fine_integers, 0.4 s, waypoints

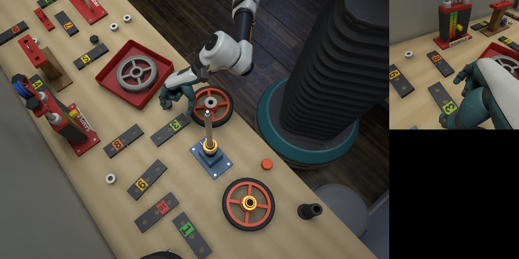R 450 -541 920, 52 0 -86, 1 -100 0, 38, tips 15 10 124, 15 83 125, 6 43 74, -10 40 66, -22 39 59. Base. Camera 749 -342 1626, -33 -17 -93, -28 96 -8
45012,-54060,91973,30245,151,8404,3848,1476,987,12402,1491,8323,12512,633,4346,7401,-1004,4030,6578,-2154,3867,5941,0,0,0

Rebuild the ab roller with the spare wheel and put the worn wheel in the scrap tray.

46675,-40005,94896,30557,2402,8430,3833,1481,994,12403,1513,8382,12514,635,4374,7337,-1007,4033,6596,-2127,3868,5941,-5,1,1
